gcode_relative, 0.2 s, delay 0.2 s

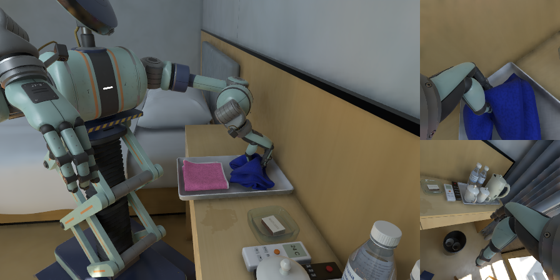R 459 -289 268, 0 0 -100, 100 0 0, 96, tips 15 -12 123, 21 106 124, 4 106 125, -13 107 122. L 539 261 46, 6 4 -100, -75 -66 -7, 13, tips -1 -17 122, 21 -42 123, 3 -48 126, -13 -51 123. Camera 856 -445 489, -55 72 -42, 79 61 3

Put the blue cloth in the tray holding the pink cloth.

T2 G91 G1 X-1.4 Y-1.5 Z-3.0 A0.0 B0.0 C0.0 S96.0
T2 M100 (thumb) 3.9 19.1 -3.9
T2 M100 (index) -2.5 -20.5 -5.3
T2 M100 (middle) 2.3 -18.2 -4.5
T2 M100 (ring) 1.9 -9.0 -2.9
